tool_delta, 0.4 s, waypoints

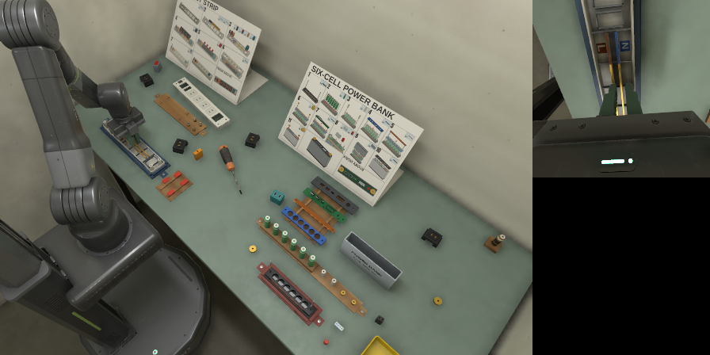R -461 1089 861, 0 100 0, 70 0 72, 13. Base. Camera 1944, 1 84 54, 100 -1 0

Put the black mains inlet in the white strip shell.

R497500484500500500515
